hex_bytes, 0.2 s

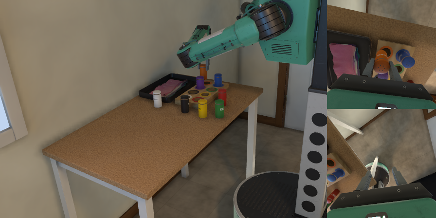R 462 577 2044, 0 100 0, 83 0 56, 61. L 181 655 1898, -2 100 0, 81 1 -58, 42. Base. Camera 779, -3 43 90, 100 8 0

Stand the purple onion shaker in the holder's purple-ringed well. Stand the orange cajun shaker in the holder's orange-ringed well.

80080080080080080071681B89B849800800800AA7800800800
